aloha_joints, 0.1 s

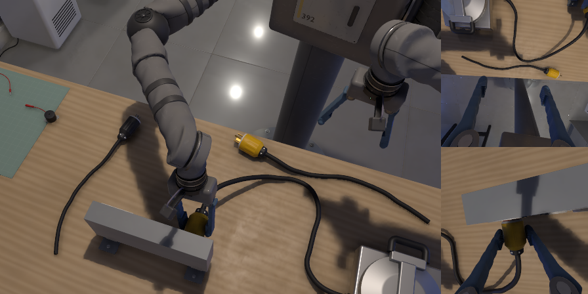R joints 84 23 -85 74 -127 88 -162, 682 -71 94, 25 18 -95, 17 -98 -14, 48. L joints 107 45 -80 123 -112 127 -140, 383 161 282, 0 0 -100, 5 -100 0, 124. Camera 933 96 1014, -44 -20 -87, -46 89 2
[1.863, 0.783, -1.389, 2.149, -1.963, 2.215, -2.451, 1.00, 1.462, 0.400, -1.486, 1.300, -2.213, 1.531, -2.831, 0.39]

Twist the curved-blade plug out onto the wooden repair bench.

[1.863, 0.784, -1.389, 2.149, -1.963, 2.214, -2.452, 1.00, 1.537, 0.315, -1.607, 1.273, -2.301, 1.621, -2.809, 0.24]
